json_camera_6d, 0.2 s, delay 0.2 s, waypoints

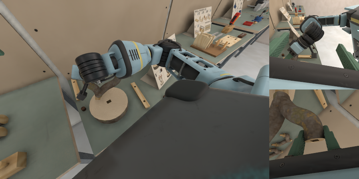R -228 -55 434, -52 2 85, -85 -9 -52, 40. L -281 -33 169, 90 -29 32, 41 82 -39, 110. Base. Head -41 51. Camera 565, 0 -63 -78
{"right": {"position": [-0.228, -0.055, 0.434], "rotation": [-0.063, 0.996, -0.065, -0.851, -0.088, -0.518], "gripper": 0.040}, "left": {"position": [-0.281, -0.033, 0.169], "rotation": [0.152, -0.485, -0.861, 0.411, 0.823, -0.391], "gripper": 0.110}, "base": [0.000, 0.000, 0.000], "head": [-0.721, 0.893]}

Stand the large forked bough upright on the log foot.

{"right": {"position": [-0.229, -0.018, 0.416], "rotation": [0.285, 0.938, 0.197, -0.845, 0.343, -0.410], "gripper": 0.031}, "left": {"position": [-0.282, -0.033, 0.168], "rotation": [0.155, -0.483, -0.862, 0.412, 0.825, -0.388], "gripper": 0.110}, "base": [0.000, 0.000, 0.000], "head": [-0.721, 0.893]}
